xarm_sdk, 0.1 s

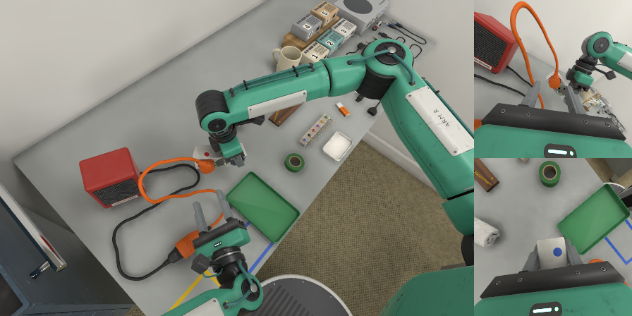R 594 -197 101, -25 -24 -94, -85 51 10, 46. L 541 -27 166, 87 -48 -9, -39 -79 48, 52. Camera 399 126 764, 25 -42 -87, -75 -66 10
right.set_servo_cartesian([594.3, -196.8, 100.7, 174.1, -19.4, -119.0])
right.set_gripper_position(354)
left.set_servo_cartesian([540.6, -26.6, 165.8, 101.2, -60.8, 51.1])
left.set_gripper_position(401)

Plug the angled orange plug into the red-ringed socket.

right.set_servo_cartesian([568.1, -191.8, 102.6, 173.5, -21.1, -126.8])
right.set_gripper_position(276)
left.set_servo_cartesian([531.7, 13.1, 190.9, 100.9, -60.8, 51.5])
